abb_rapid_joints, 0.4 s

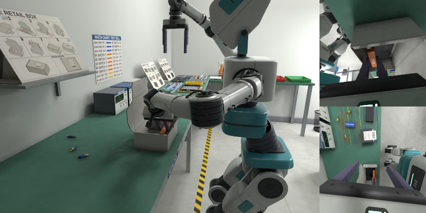R joints 145 23 -106 68 -45 114 -33, 413 -151 424, 0 0 -100, -99 14 0, 108. L joints 80 69 -88 116 -63 55 -53, 399 140 74, 2 -68 -73, 100 2 0, 23. Torso joints 287. Base. Camera 134 1122 461, 27 -93 -26, -96 -28 -1
T_ROB_R: MoveAbsJ [144.6,22.6,-106.1,68.4,-44.8,114.0,-33.3], vmax, fine, tool0;
T_ROB_R: g_MoveTo 108.0;
T_ROB_L: MoveAbsJ [80.1,69.0,-87.9,116.4,-63.2,54.8,-53.1], vmax, fine, tool0;
T_ROB_L: g_MoveTo 22.6;
Set_torso [287.0];
Set_base [0.0,0.0,0.0];

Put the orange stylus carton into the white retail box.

T_ROB_L: MoveAbsJ [75.0,67.8,-89.7,114.5,-65.6,50.4,-56.6], vmax, fine, tool0;
T_ROB_L: g_MoveTo 14.3;
